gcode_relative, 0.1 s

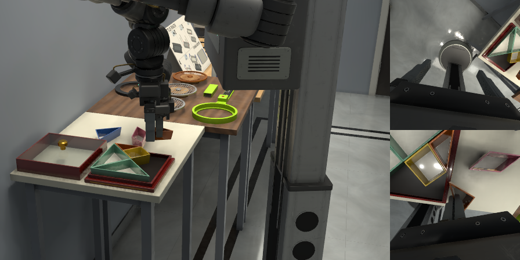R 249 -336 89, 1 -9 -100, 10 -99 10, 2. L 291 78 284, 0 0 -100, 0 -100 0, 110. Camera 327 1362 821, -10 -91 -39, -99 10 2

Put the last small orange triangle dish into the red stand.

T1 G91 G1 X6.3 Y14.6 Z-0.3 A-0.2 B-0.4 C7.7 S0.2
